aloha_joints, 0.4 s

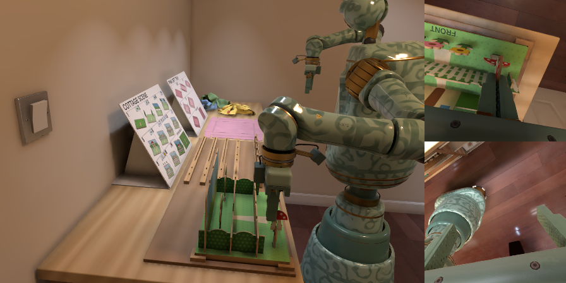R joints 31 120 -19 138 -92 89 -173, 283 -384 231, -1 0 -100, 0 -100 0, 110. L joints 126 118 -112 103 118 -118 43, 237 624 104, 0 0 -100, -29 96 0, 2. Torso joints 318. Base. Camera 143 1210 461, 35 -88 -32, -92 -39 3
[2.197, 2.068, -1.954, 1.799, 2.054, -2.057, 0.749, 0.02, 0.538, 2.103, -0.331, 2.405, -1.599, 1.554, -3.016, 1.00, 0.318, 0.000, 0.000, 0.000]

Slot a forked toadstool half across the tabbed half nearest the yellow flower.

[2.266, 2.092, -2.082, 1.774, 1.948, -1.964, 0.682, 0.00, 0.538, 2.103, -0.331, 2.405, -1.600, 1.554, -3.016, 1.00, 0.318, 0.000, 0.000, 0.000]
